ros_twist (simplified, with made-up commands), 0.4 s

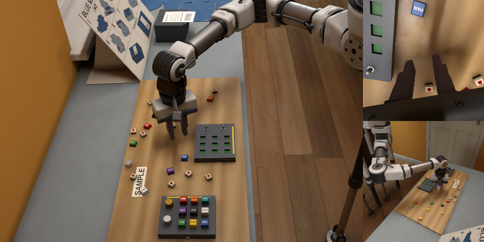R 702 -15 46, 0 0 -100, 92 40 0, 27. Base. Camera 570 855 885, 10 -73 -67, -99 -5 -9

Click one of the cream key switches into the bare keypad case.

twist: {linear: {x: 0.034, y: -0.096, z: 0.015}, angular: {x: 0.00, y: 0.00, z: -0.20}}
gripper: {position: 0.027}
cmd_vel: {linear: {x: 0.000, y: 0.000}, angular: {z: 0.000}}
